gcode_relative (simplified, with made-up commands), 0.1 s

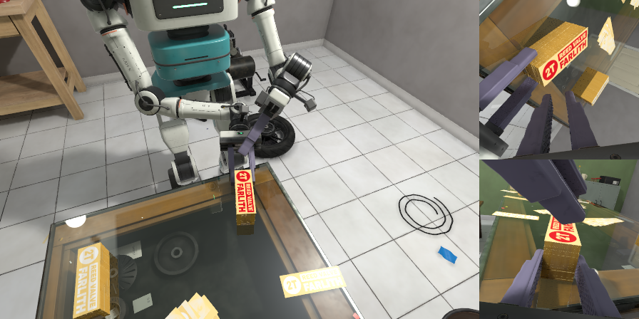R 560 8 22, 94 -30 -17, -31 -95 0, 45. L 532 20 113, 38 -72 -58, 68 -21 70, 20. Camera 956 -150 572, -63 24 -73, 35 94 0

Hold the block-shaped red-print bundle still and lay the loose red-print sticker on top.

T1 G91 G1 X0.0 Y0.0 Z0.0 A0.0 B0.0 C0.0 S41.7
